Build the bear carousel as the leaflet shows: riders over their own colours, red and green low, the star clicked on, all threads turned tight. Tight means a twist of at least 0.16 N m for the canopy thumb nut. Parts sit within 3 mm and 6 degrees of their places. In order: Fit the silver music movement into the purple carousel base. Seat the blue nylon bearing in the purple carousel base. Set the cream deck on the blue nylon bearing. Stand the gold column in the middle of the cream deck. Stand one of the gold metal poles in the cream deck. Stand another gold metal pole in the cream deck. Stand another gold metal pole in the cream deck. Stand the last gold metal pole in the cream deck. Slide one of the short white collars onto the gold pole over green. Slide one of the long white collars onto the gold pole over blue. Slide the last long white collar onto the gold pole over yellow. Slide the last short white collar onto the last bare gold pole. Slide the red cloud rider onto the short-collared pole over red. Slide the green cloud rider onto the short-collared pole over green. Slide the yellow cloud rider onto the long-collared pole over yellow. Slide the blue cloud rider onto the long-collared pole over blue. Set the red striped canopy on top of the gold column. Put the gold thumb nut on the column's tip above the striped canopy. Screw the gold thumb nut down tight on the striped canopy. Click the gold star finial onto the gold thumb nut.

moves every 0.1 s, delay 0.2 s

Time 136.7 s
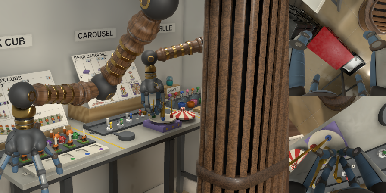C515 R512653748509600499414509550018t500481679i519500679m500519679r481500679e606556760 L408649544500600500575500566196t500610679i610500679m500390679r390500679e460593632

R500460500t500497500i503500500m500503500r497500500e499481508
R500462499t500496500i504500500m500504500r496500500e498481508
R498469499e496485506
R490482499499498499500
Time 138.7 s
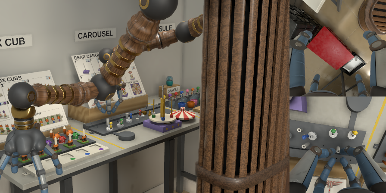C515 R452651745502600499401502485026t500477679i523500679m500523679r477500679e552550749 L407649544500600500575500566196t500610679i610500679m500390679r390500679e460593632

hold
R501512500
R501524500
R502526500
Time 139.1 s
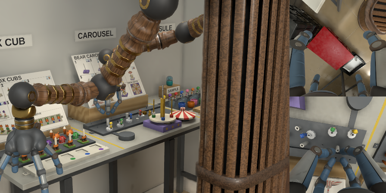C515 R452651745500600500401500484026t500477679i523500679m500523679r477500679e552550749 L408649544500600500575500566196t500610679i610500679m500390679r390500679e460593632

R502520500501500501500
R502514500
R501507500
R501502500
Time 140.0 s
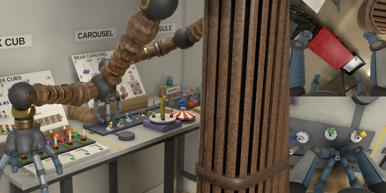C515 R451664746500600500401500484026t500477679i523500679m500523679r477500679e550557745 L407649544500600500575500566196t500610679i610500679m500390679r390500679e460593632

Rt500505500i495500500m500494500r505500500
Rt500505500i495500500m500495500r505500500
Rt500505500i495500500m500494500r505500500
Rt500500499i494500500m500499500r506500500
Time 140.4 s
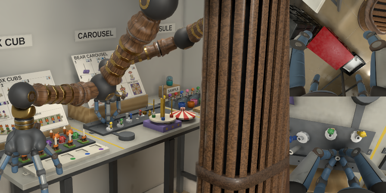C515 R452664746500600500401500484015t500483679i518500679m500518679r482500679e550557745 L407649544500600500575500566196t500610679i610500679m500390679r390500679e460593632

Rt500503498i495500497m500495497r504500497
Rt500507496i490500494m500489494r510500494
Rt500511494i485500490m500484490r515500490
Rt500511494m500484491
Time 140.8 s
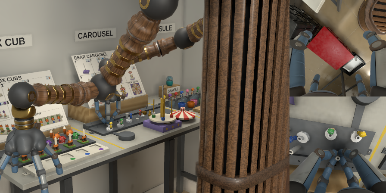C515 R452664746500600500401500484012t500484679i515500681m500516680r485500681e550557745 L407649544500600500575500566196t500610679i610500679m500390679r390500679e460593632

hold
hold
R503489499e498491504
R505478499500499500500e503488508
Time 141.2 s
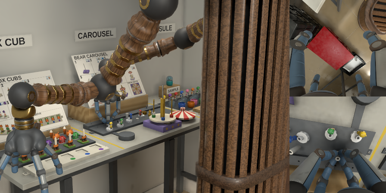C515 R452664746500600500401500484009t500486678i514500679m500514679r486500679e550557745 L407649544500600500575500566196t500610679i610500679m500390679r390500679e460593632

R513472499500496500500e512489513
R524472497500492500500e522489518
R533470497500488500500e530485522
R538469496499486499500
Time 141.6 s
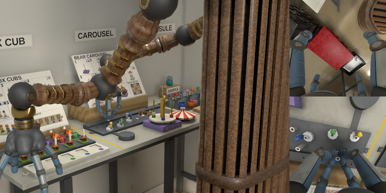C515 R454657745500600501402500481009t500486678i514500679m500514679r486500679e554553749 L407649544500600500575500566196t500610679i610500679m500390679r390500679e460592632

R541469495499484499500
R542470494499484499500
R543471495499484499500i486499492m502485492e535482516
R543473494499484499500e535479515
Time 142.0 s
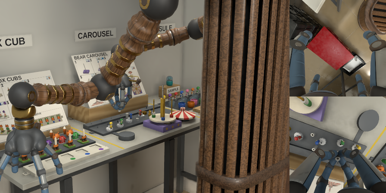C515 R469643743499600501408499462009t500486678i514500679m500514679r486500679e570546759 L408649544500600500575500566196t500610679i610500679m500390679r390500679e460593632

R543473494499484499500
R544473495499483498500
R545474495499483498500
R545475494499484499500
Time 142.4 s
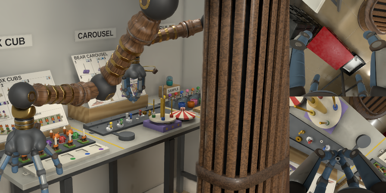C515 R488631741498600501420499440009t500486678i514500679m500514679r486500679e588538766 L408649544500600500575500566196t500610679i610500679m500390679r390500679e460593632

R545477494500484499500e537479505
R544480494500485499500i486498491r515502491e536480503
R539486495499487499500e533485501
R533494496499489499500e527491499
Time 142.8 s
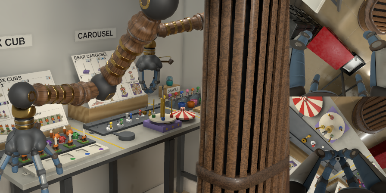C515 R507620739499600501437500422009t500486678i514500679m500514679r486500679e606529769 L408649544500600500575500566196t500610679i610500679m500390679r390500679e460592632

R523503497499493499500e516498498
R513509498e509502499
R506507498e501504499
hold
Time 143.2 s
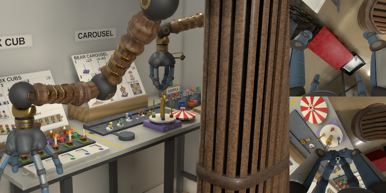C515 R521617737499600500450500413009t500486678i514499678m500514679r486500678e619524769 L408649544500600500575500566196t500610679i610500679m500390679r390500679e460593632

hold
hold
R502507500
R502515500500500499500i486499492r514500492
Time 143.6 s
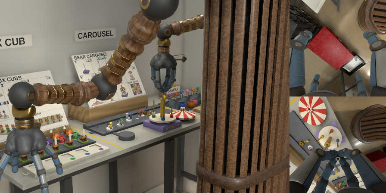C515 R523619737500600500450500413009t500486678i514499678m500514679r486500678e620525769 L407649544500600500575500566196t500610679i610500679m500390679r390500679e460593632

R502518499
R502517499499500499500
R502513500
R501508499
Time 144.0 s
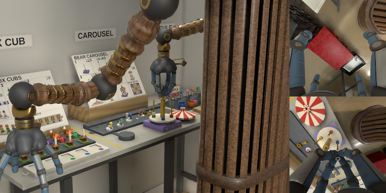C515 R523626737501600499451500413008t500486678i514499678m500514679r486500678e619528768 L408649544500600500575500566196t500610679i610500679m500390679r390500679e460593632

R501506499
R501505499
R501505499
R501505500
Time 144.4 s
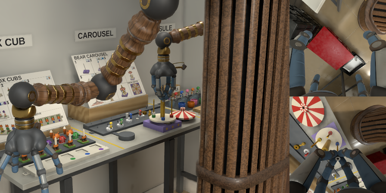C515 R524630737501600499451500413008t500486678i514499678m500514679r486500678e619531768 L408649544500600500575500566196t500610679i610500679m500390679r390500679e460593632

hold
hold
R500499499
hold
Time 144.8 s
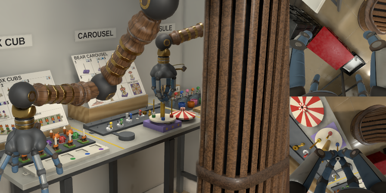C515 R524632737501600499450500413008t500486678i514499678m500514679r486500678e619533767 L408649544500600500575500566196t500610679i610500679m500390679r390500679e460593632

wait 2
R501508499
R500517499500500501500
R500525498504500500500e490513498
R501529498509500500500e484511499
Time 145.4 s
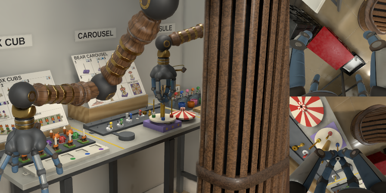C515 R523634737501600499450500413008t500486678i514499678m500514679r486500678e618533767 L408649544500600500575500566196t500610679i610500679m500390679r390500679e460593632

R500529498507500500500
R501525498503500500500
R501517499
R501509500t500507496i489499494m500489493r511501494
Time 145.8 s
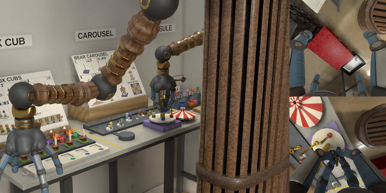C515 R523647737502600507451507413008t500486678i514499678m500514679r486500678e614539766 L407649544500600500575500566196t500610679i610500679m500390679r390500679e460593632

R501504500t500502499i496500498m500496498r504500498
R501501499t500499500i501500500m500501500r499500500
Rt500499500i501500500m500501500r499500500
Rt500498500i502500500m500502500r498500500
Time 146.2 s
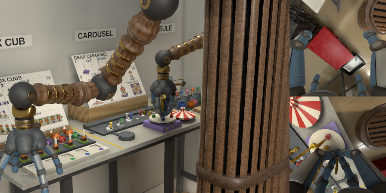C515 R523651737502600507451507413010t500485679i515499679m500514679r486500679e613542765 L408649544500600500575500566196t500610679i610500679m500390679r390500679e460593632

Rt500498500i502500500m500502500r498500500
Rt500497500i503500500m500503500r497500500
hold
Rm500502500
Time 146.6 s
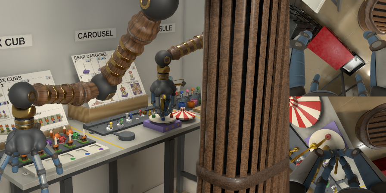C515 R523651737502600508451507413014t500483679i517499679m500517679r483500679e613542765 L408649544500600500575500566196t500610679i610500679m500390679r390500679e460593632

hold
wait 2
R501487499
R501474499t500498500i502501500m500503500r497500500
R500462500t500496500i504501500m500504500r496500500
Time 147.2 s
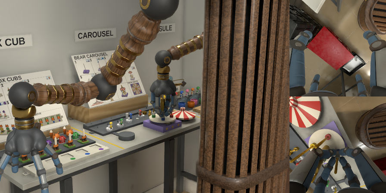C515 R523651737501600508451507413018t500481679i519499679m500519679r481500679e613542765 L408649544500600500575500566196t500610679i610500679m500390679r390500679e460593632

R501454500
R500449500t500498500i502500500
R499448500499499500500e501468506
R497451502499498500500
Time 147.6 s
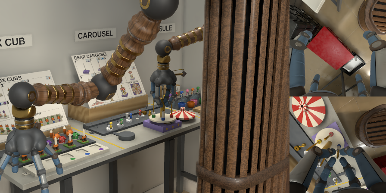C515 R523635737501600508450507413025t500478679i522500679m500522679r478500679e615534767 L408649544500600500575500566196t500610679i610500679m500390679r390500679e460593632

R493456505499498499500
R486468509499498499500
R478481515499498500500
R470495521499498500500e476497502
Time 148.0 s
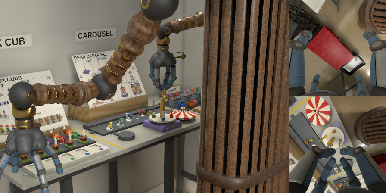C515 R522614738501600507452507412026t500477679i523500679m500523679r477500679e616521769 L408649544500600500575500566196t500610679i610500679m500390679r390500679e460593632

R463504526499498500500e469503501
R460511528499498500500e467508500
R460515528499497501500e465512498
R460518527499497501500e466513497
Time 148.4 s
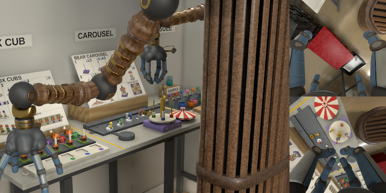C515 R511610745501600505455505411026t500477679i523500679m500523679r477500679e606519770 L408649544500600500575500566196t500610679i610500679m500390679r390500679e460592632

R461521527500498501500e465515495
R463525526500498502500e464518493
R466529524500497502500e465518492
R472536520500497501500
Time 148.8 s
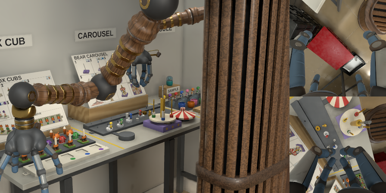C515 R491619759502600502459503409026t500477679i523500679m500523679r477500679e591525769 L408649544500600500575500566196t500610679i610500679m500390679r390500679e460593632

R479541516500498501500
R488544509500498502500
R495544504501498502500e487525489
R500536501e490520491
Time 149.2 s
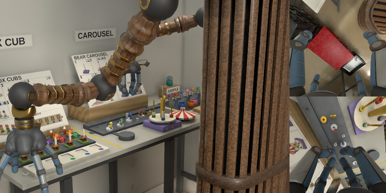C515 R477634768501600500462501407026t500477679i523500679m500523679r477500679e577534765 L407649544500600500575500566196t500610679i610500679m500390679r390500679e460593632

R502526500501499501500e493516493
R502514499e496509496
hold
hold
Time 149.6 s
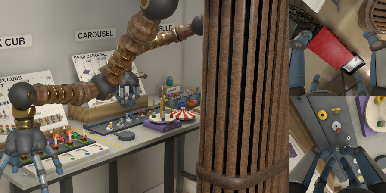C515 R476650770501600500464500407026t500477679i523500679m500523679r477500679e573543761 L407649544500600500575500566196t500610679i610500679m500390679r390500679e460593632

R502499500
hold
hold
R501512500
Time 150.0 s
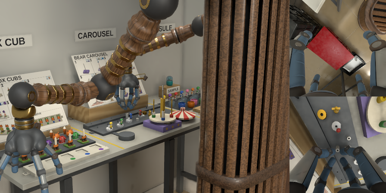C515 R476651770500600500464500407026t500477679i523500679m500523679r477500679e573543761 L407649544500600500575500566196t500610679i610500679m500390679r390500679e460592632

R501524500
R501526499
R501521499
R501513499
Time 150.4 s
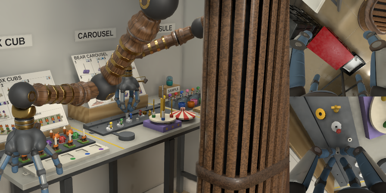C515 R476657770500600500464500407026t500477679i523500679m500523679r477500679e572547759 L408649544500600500575500566196t500610679i610500679m500390679r390500679e460592632

R501507499
R501502500
hold
Rt500503500i497500500m500497500r503500500
